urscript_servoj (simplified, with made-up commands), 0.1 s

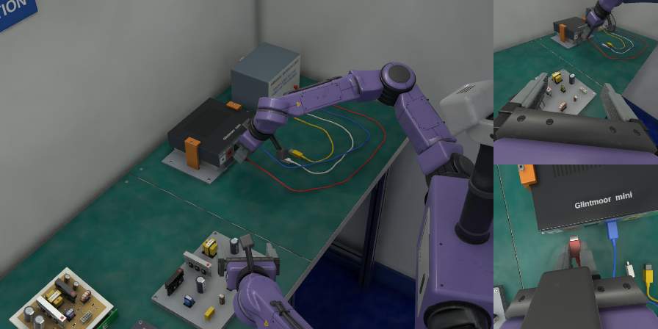R joints -53 125 -122 97 61 87 -144, 607 -336 925, 43 -17 -89, -38 -93 0, 19. L joints 145 56 43 116 1 -31 116, 510 79 1020, 32 -87 -39, -95 -30 -11, 94. Torso joints 596. Base. Camera 293 967 2084, 17 -73 -67, -98 -21 -2
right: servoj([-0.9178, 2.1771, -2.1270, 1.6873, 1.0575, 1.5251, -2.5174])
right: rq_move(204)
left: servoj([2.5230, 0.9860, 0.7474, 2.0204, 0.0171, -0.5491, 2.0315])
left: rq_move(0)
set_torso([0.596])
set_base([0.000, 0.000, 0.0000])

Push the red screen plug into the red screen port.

right: servoj([-0.9182, 2.1776, -2.1272, 1.6882, 1.0531, 1.5225, -2.5118])
right: rq_move(255)
left: servoj([2.5220, 0.9858, 0.7480, 2.0196, 0.0177, -0.5499, 2.0311])
set_base([0.000, 0.000, 0.0004])
